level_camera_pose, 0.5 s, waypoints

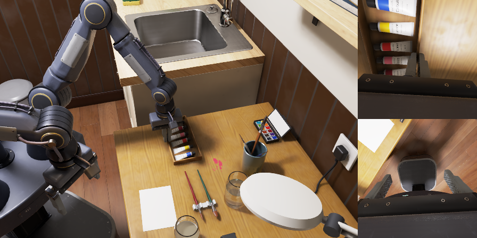R -256 672 459, 0 100 0, -50 0 -86, 110. L -54 869 826, 1 100 -1, -97 0 -25, 4. Camera 897, -1 68 73, 100 1 0
R436668365500600500450500414110 L487717456501600499403500475004

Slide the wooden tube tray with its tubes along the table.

L470717450500600500403500474000
